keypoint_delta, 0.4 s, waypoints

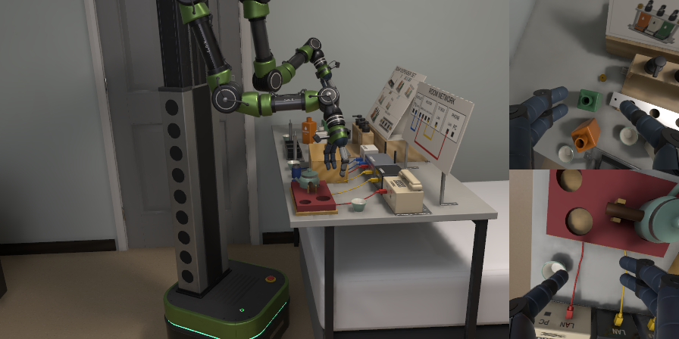R 257 528 1599, -1 100 2, -31 -2 95, 61, tips 0 -40 146, 12 38 147, -12 39 146. L 357 397 2388, 35 88 30, 27 22 -94, 62, tips 0 40 145, 12 -39 147, -12 -39 147. Base. Camera 654, -1 31 95, 100 4 0

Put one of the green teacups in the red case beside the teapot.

R561524430502499492500501501t500500500i500500500m500500500 L500500500t500500500i500500501m500500501 B500500500
